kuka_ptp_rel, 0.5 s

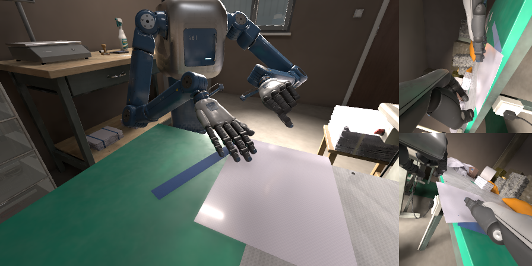R joints 17 18 -30 123 7 -80 32, 674 -65 677, 20 14 -97, 97 14 21, 41, tips 79 147 106, 38 203 138, 6 217 146, -25 205 139, -57 175 121. L joints 34 46 -57 130 -14 -65 28, 717 160 768, 72 28 -64, -64 62 -45, 12, tips 21 -43 177, 22 -91 179, 9 -62 105, -14 -57 94, -30 -55 85. Torso joints 188. Camera 1183 -333 1062, -83 27 -49, 31 95 0

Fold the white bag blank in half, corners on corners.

R: PTP_REL {A1 -8.51, A2 11.62, A3 5.70, A4 8.25, A5 14.32, A6 6.63, A7 -6.63}
R: GRIP(41.8)
L: PTP_REL {A1 -14.92, A2 -3.61, A3 4.80, A4 -7.66, A5 -34.32, A6 13.73, A7 27.47}
L: GRIP(11.6)
